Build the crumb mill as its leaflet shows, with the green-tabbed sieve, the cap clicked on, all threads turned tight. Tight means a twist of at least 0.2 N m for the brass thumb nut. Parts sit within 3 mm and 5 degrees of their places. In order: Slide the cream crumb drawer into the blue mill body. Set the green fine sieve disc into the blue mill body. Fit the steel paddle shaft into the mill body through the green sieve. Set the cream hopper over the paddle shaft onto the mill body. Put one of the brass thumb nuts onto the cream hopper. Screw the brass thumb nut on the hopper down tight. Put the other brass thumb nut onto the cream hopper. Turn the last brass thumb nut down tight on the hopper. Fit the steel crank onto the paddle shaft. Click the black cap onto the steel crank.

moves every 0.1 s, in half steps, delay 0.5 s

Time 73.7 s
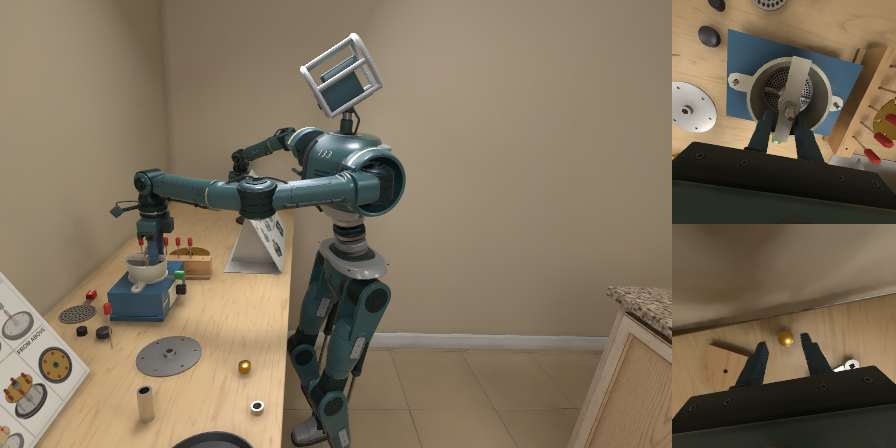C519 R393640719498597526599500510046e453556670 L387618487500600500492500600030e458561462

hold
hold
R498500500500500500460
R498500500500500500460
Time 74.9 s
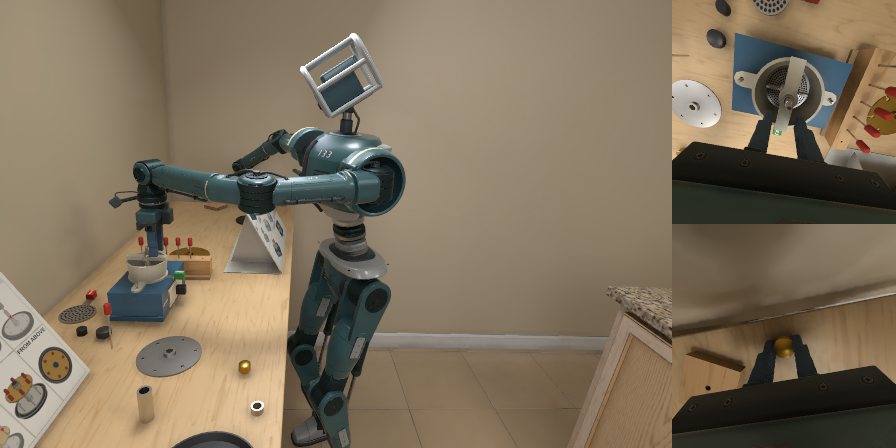C519 R393649719497597526599500510025e448558668 L387614487500600500492500600030e458559462

R500458500
R500474500
hold
hold
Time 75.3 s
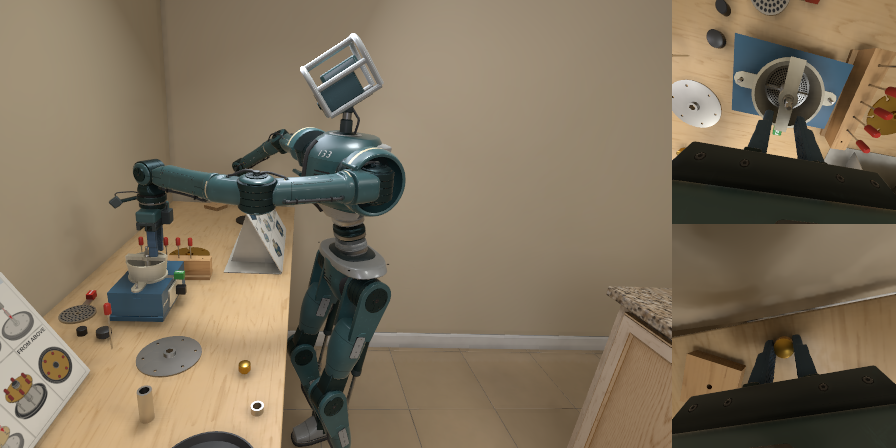C519 R393644719497597526599500510024e451556669 L387614487500600500492500600030e458559462

hold
hold
R481494481500492500500 L519496483500484500516
R459486463500484500500 L539490463500466500500
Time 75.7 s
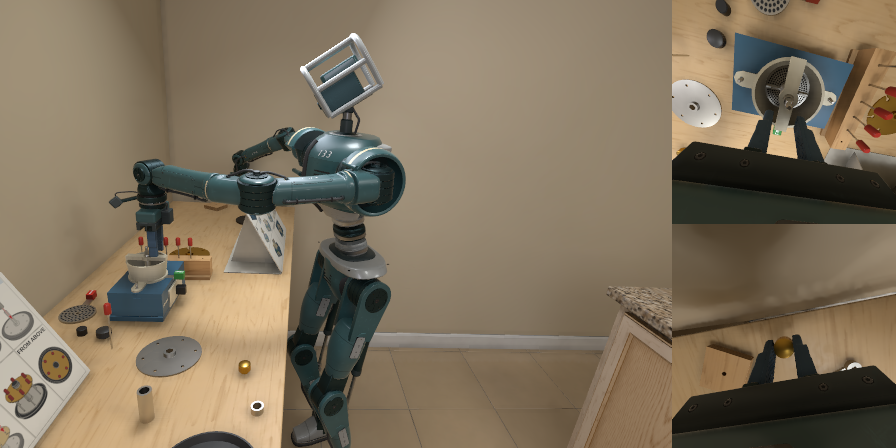C519 R393639719497597526599500510024e454555670 L387614487500600500492500600030e458559462

R440478440500474500500 L560486444500450500500
R428474429500468500500 L574482435500440500500
R421474423500466500500 L583480429500434498500
R417472421500466500500 L585478425500430498500
R417472421500466500500 L587482423500428498500
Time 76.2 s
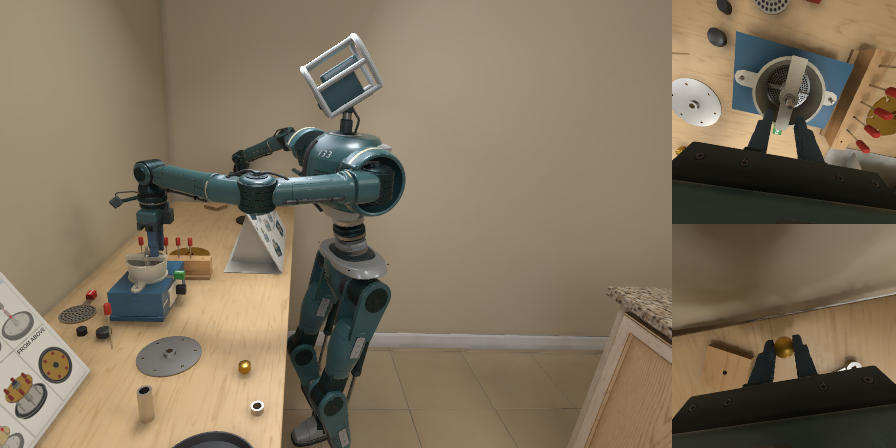C519 R391638717496597526599500514024e453555670 L390614485500600500484500599039e461559456

R419472419500466500500 L587486423502428500500
R425472415500464500500 L587494423502430500500
R435470412500462500500 L585504425500430498500
R445470402500460502500 L583522427500428498500
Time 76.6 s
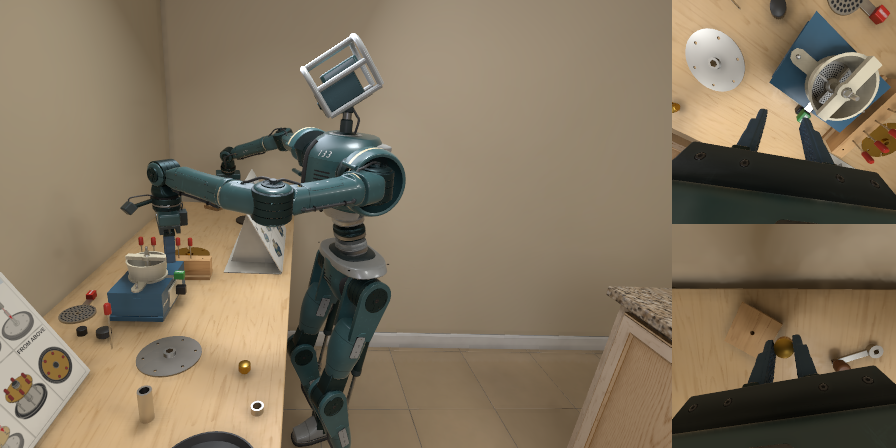C519 R375633702491597524593500536024e447556667 L405609470500600500443500582046e475558437

R458470396500460502500 L579538429500428498500
R472468391500460500500 L574552431502428498500
R482468389500460500500e486492494 L572560434502430498500
R488470390500460500500e488490492 L570564436500430498500
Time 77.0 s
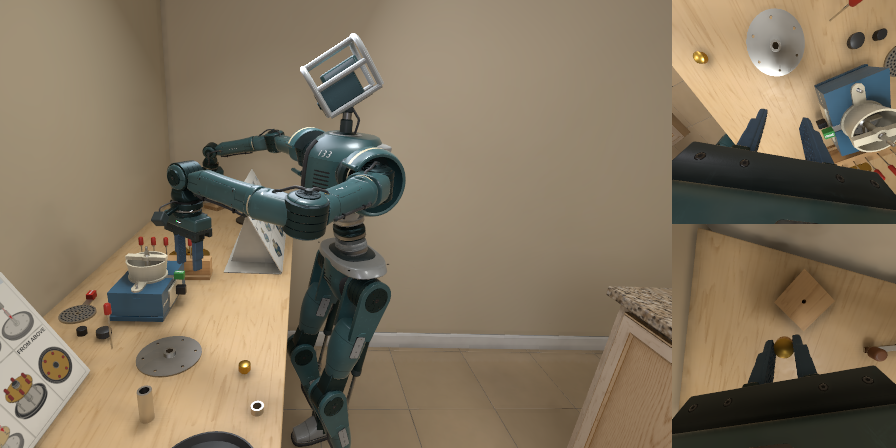C519 R358627684485597521580500559024e439558663 L423607454499600500410499543046e495558423

R492472388500460500500e482494489 L570564438500430500500
R492472386500460498500e479496485 L566562440500434500500
R492470386498460500500e473498481 L558558446500442500500
R492470388498460500500e471496477 L537552465500462500500
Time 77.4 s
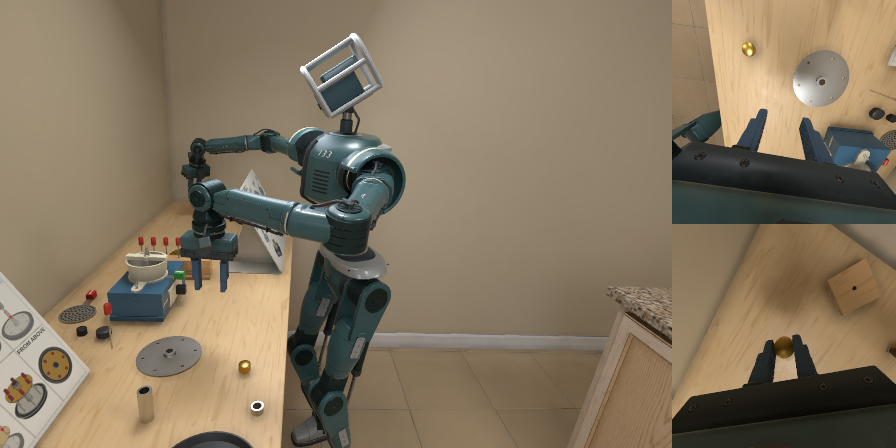C519 R350619658478596515556500583024e436557660 L442617437500600501401500484046e514562417

R494472388500460500500e467496473 L519544485500482498500
R496474388500460500500e465494469 L504524496
R500476388500462500500e465494463 L500510500500500500500
R508476386500464500500e467492463
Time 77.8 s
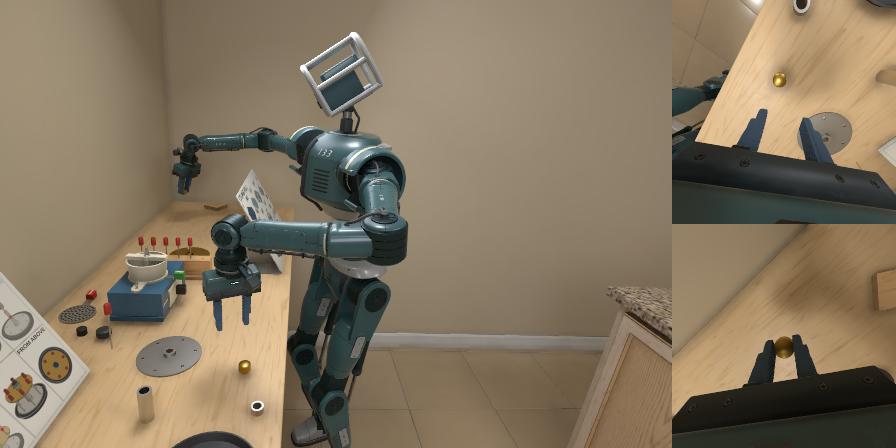C519 R348614637476597509533499594024e431556657 L455629425500600500417500444046e530564416

R514480386500464500500
R518482385500466500500
R522486387500468500500
R526486389498468500500
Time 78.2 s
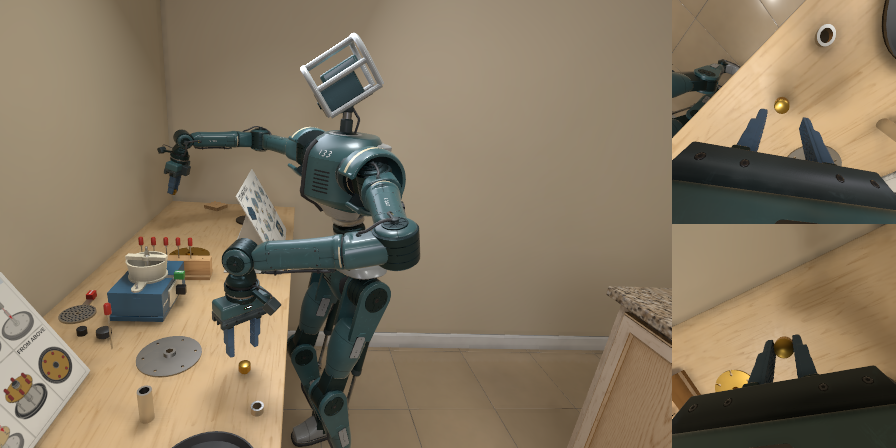C519 R347608613474597501503500600024e424555651 L458637422501600500425501434046e531565416

R526486389498468500500
R526488387500468500500
R528488385500468500500
R528490389500470500500e472488437 L500500498
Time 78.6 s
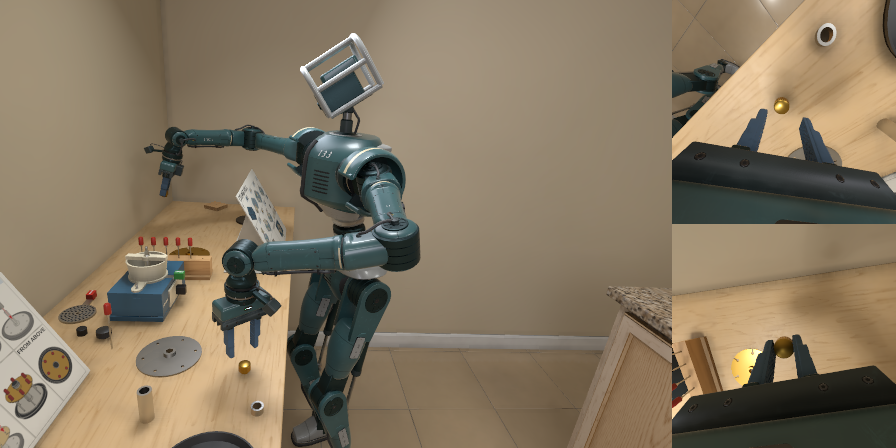C519 R350604588475597495478499597024e417554642 L458637422500600500425501434046e531565416

R530494391500470500500
R534502391500472500500
R542512393500476500500
R546522398500478500500
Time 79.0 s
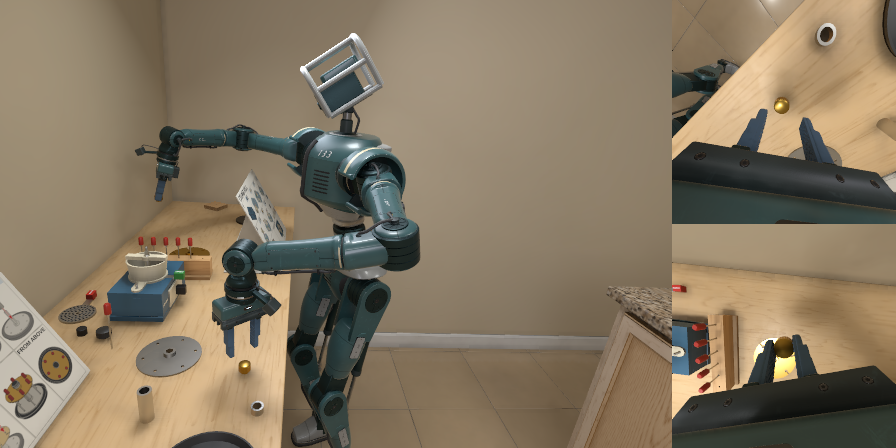C519 R355601564477597489455499589024e410553630 L458637422500600500425500434046e531565416

R548528400498480500500
R550532400498482500500
R549536404500482500500
R545542414500484500500
